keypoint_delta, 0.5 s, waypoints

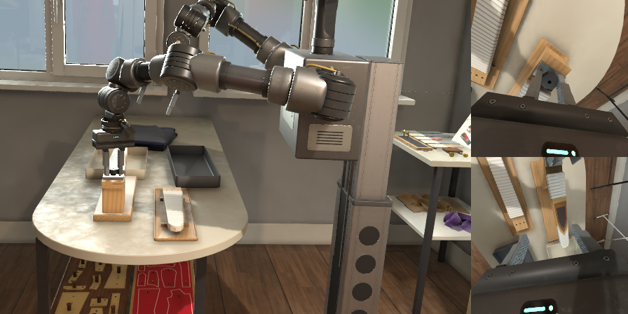R -238 304 1733, -32 94 -11, -93 -34 -15, 86. L -328 471 1553, 0 100 1, -87 0 -49, 29. Base. Camera 614, 1 25 97, 100 -6 0

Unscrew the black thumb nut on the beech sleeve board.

R500499500 L500500500544499459457499538 B500500500
